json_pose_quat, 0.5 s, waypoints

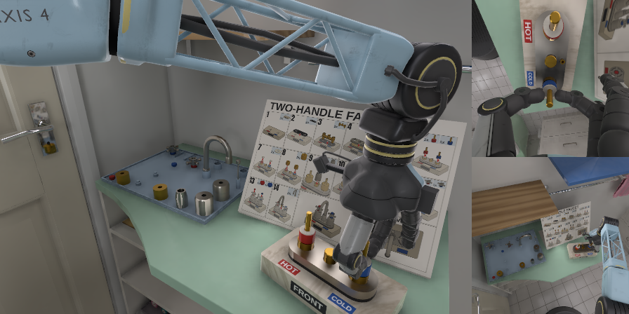R 645 -338 919, 0 0 -100, 98 -18 0, 16, tips 0 -22 158, 30 100 174, 0 18 160, -30 100 174. Camera 249 -393 1250, 72 56 -40, 61 -79 -1
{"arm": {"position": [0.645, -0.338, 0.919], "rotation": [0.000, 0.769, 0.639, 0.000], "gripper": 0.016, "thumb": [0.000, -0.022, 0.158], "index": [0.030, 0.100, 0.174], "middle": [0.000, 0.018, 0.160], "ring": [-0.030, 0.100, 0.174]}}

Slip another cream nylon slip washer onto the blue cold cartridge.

{"arm": {"position": [0.645, -0.338, 0.918], "rotation": [0.001, 0.772, 0.635, -0.001], "gripper": 0.021, "thumb": [0.000, -0.025, 0.158], "index": [0.030, 0.101, 0.174], "middle": [0.000, 0.021, 0.160]}}
